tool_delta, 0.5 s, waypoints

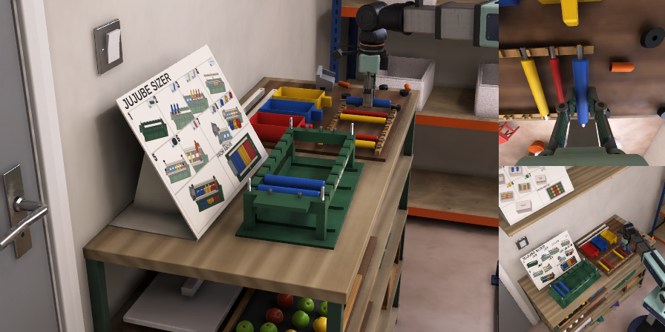R 317 626 1842, 0 100 0, 32 0 95, 20. Base. Camera 1526, 0 41 91, 100 1 0

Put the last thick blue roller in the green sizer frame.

R506412438500500500480 B500500500
